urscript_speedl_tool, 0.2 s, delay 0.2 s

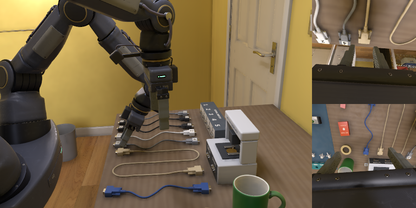R -6 258 610, 0 100 0, -17 0 98, 110. L -134 447 847, -50 87 -1, 2 0 -100, 42. Camera 1304, -2 36 93, 100 5 0

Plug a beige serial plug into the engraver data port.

speedl(in_tool([0.000, 0.000, 0.000, 0.00, 0.00, 0.00]), a=5) # right
rq_move(0) # right
speedl(in_tool([0.017, -0.002, 0.034, -0.01, -0.04, 0.01]), a=5) # left
rq_move(158) # left
